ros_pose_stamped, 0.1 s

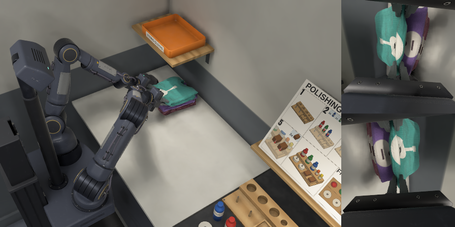R 594 80 98, 79 1 -61, 61 0 79, 6. L 594 203 96, 79 0 -61, -61 0 -79, 7. Base. Camera -160 -1043 1404, 40 57 -72, 83 -55 3
right_pose: {position: {x: 0.5941, y: 0.0801, z: 0.0980}, orientation: {x: 0.632, y: 0.637, z: 0.313, w: 0.311}}
right_gripper: {position: 0.0065}
left_pose: {position: {x: 0.5939, y: 0.2029, z: 0.0958}, orientation: {x: -0.636, y: 0.634, z: -0.311, w: 0.311}}
left_gripper: {position: 0.0071}
base: {forward: 0.0000, left: 0.0000, turn_left: 0.000}

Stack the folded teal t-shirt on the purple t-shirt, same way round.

right_pose: {position: {x: 0.5936, y: 0.0796, z: 0.0970}, orientation: {x: 0.632, y: 0.637, z: 0.313, w: 0.311}}
right_gripper: {position: 0.0049}
left_pose: {position: {x: 0.5939, y: 0.2030, z: 0.0956}, orientation: {x: -0.637, y: 0.634, z: -0.310, w: 0.310}}
left_gripper: {position: 0.0050}
base: {forward: 0.0000, left: 0.0002, turn_left: 0.000}
